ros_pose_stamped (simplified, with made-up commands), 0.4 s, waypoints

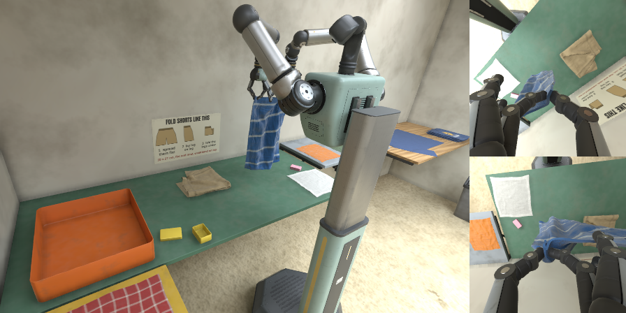R 473 -97 574, 0 0 -100, 1 100 0, 2, tips 0 -13 143, 23 78 145, 0 7 143, -23 83 144. L 474 112 570, 0 1 -100, 72 69 1, 0, tips 0 10 144, 23 -77 146, 0 -8 145, -23 -77 145. Base. Camera -595 946 830, 75 -51 -42, -53 -84 7
right_pose: {position: {x: 0.4725, y: -0.0973, z: 0.5742}, orientation: {x: 0.005, y: 1.000, z: -0.002, w: 0.002}}
right_gripper: {position: 0.0020}
right_thumb: {thumb_x: 0.0000, thumb_y: -0.0129, thumb_z: 0.1433}
right_index: {index_x: 0.0230, index_y: 0.0780, index_z: 0.1448}
right_middle: {middle_x: 0.0000, middle_y: 0.0069, middle_z: 0.1429}
right_ring: {ring_x: -0.0230, ring_y: 0.0832, ring_z: 0.1436}
left_pose: {position: {x: 0.4738, y: 0.1119, z: 0.5696}, orientation: {x: -0.391, y: -0.920, z: -0.004, w: 0.001}}
left_gripper: {position: 0.0002}
left_thumb: {thumb_x: 0.0000, thumb_y: 0.0102, thumb_z: 0.1437}
left_index: {index_x: 0.0230, index_y: -0.0775, index_z: 0.1455}
left_middle: {middle_x: 0.0000, middle_y: -0.0076, middle_z: 0.1446}
left_ring: {ring_x: -0.0230, ring_y: -0.0771, ring_z: 0.1455}
base: {forward: 0.0000, left: 0.0000, turn_left: 0.000}

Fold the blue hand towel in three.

right_pose: {position: {x: 0.4694, y: -0.0961, z: 0.5670}, orientation: {x: 0.004, y: 1.000, z: -0.002, w: 0.002}}
right_gripper: {position: 0.0000}
right_thumb: {thumb_x: 0.0000, thumb_y: 0.0066, thumb_z: 0.1338}
right_index: {index_x: 0.0230, index_y: 0.0781, index_z: 0.1446}
right_middle: {middle_x: 0.0000, middle_y: -0.0184, middle_z: 0.1284}
right_ring: {ring_x: -0.0230, ring_y: 0.0879, ring_z: 0.1397}
left_pose: {position: {x: 0.4709, y: 0.1132, z: 0.5617}, orientation: {x: -0.391, y: -0.920, z: -0.005, w: 0.000}}
left_gripper: {position: 0.0000}
left_thumb: {thumb_x: 0.0000, thumb_y: 0.0014, thumb_z: 0.1397}
left_index: {index_x: 0.0230, index_y: -0.0774, index_z: 0.1457}
left_middle: {middle_x: 0.0000, middle_y: 0.0049, middle_z: 0.1388}
left_ring: {ring_x: -0.0230, ring_y: -0.0772, ring_z: 0.1456}
base: {forward: 0.0003, left: -0.0004, turn_left: 0.000}
